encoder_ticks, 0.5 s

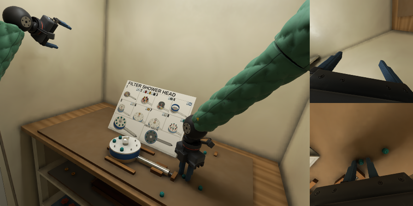R joints 53 100 -111 117 -118 37 88, 288 -675 29, 0 0 -100, -86 -51 0, 29. L joints 13 -5 -29 136 -11 -73 65, 665 -45 472, 93 -31 -22, 0 58 -82, 110. Torso joints 923. Base. Camera -244 -488 486, 95 -6 -32, -2 -99 12
2654,3187,787,3374,709,2474,3055,29,2200,1992,1720,3592,1927,1220,2785,110,923,0,0,2048

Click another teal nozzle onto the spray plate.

2654,3185,787,3372,710,2473,3054,0,2200,1992,1720,3592,1927,1220,2785,110,923,0,0,2048
